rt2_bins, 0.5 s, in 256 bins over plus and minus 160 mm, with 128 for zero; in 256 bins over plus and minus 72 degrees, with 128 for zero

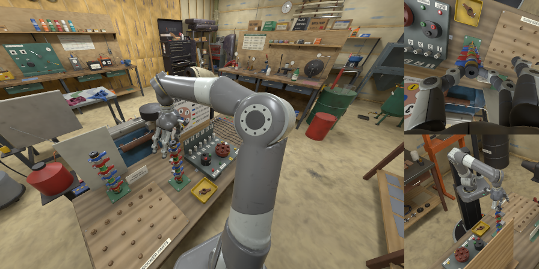R 560 40 334, 0 0 -100, -56 83 0, 26, tips 0 -26 175, 30 95 176, 0 24 177, -30 95 176. Camera 19 121 770, 73 -33 -60, -41 -91 0

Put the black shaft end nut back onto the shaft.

0 128 129 128 128 128 27 236 128 128 128 128 128 128 128 128 128 128 128 128
